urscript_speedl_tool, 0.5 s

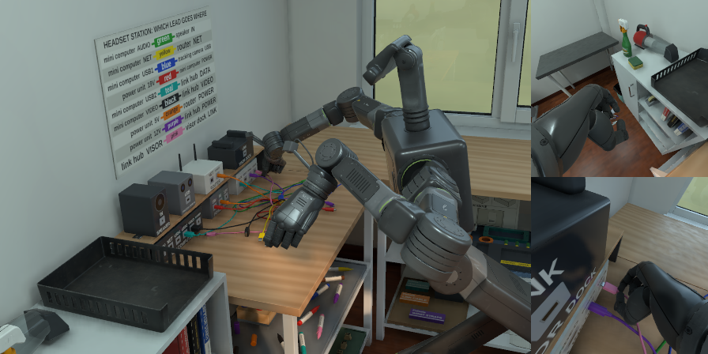R -54 890 2174, -37 92 15, 37 0 93, 0, tips 16 42 106, 19 55 108, 7 46 62, -10 43 56, -22 42 51. L -13 638 1181, -34 91 23, 57 0 82, 7, tips 17 -31 107, 18 -62 108, 6 -43 74, -10 -40 66, -22 -39 60. Base. Camera 907, -2 38 92, 100 6 0

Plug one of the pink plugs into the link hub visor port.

speedl(in_tool([0.007, 0.000, -0.013, 0.00, 0.00, 0.00]), a=5) # right
rq_move(255) # right
set_thumb([0.000, 0.000, 0.000]) # right
set_index([0.000, 0.000, 0.000]) # right
set_middle([0.000, 0.000, 0.000]) # right
set_ring([0.000, 0.000, 0.000]) # right
set_little([0.000, 0.000, 0.000]) # right
speedl(in_tool([0.000, 0.000, 0.000, 0.00, 0.00, 0.00]), a=5) # left
rq_move(238) # left
set_thumb([0.000, 0.000, 0.000]) # left
set_index([0.000, 0.000, 0.000]) # left
set_middle([0.000, 0.000, 0.000]) # left
set_ring([0.000, 0.000, 0.000]) # left
set_little([0.000, 0.000, 0.000]) # left
set_base([0.000, 0.000, 0.000])
